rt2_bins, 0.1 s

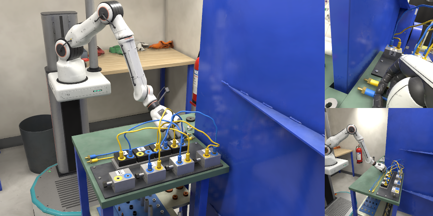R 620 398 0, 16 43 -89, 98 0 18, 0, tips 25 55 154, 27 77 157, 9 61 105, -14 57 94, -30 56 85. Base. Camera 1834 -303 787, -82 40 -41, 43 90 2

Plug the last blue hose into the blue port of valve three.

0 128 128 128 128 128 128 255 128 129 128 129 127 128 128 128 128 128 128 128 128 128 128 128 128 128
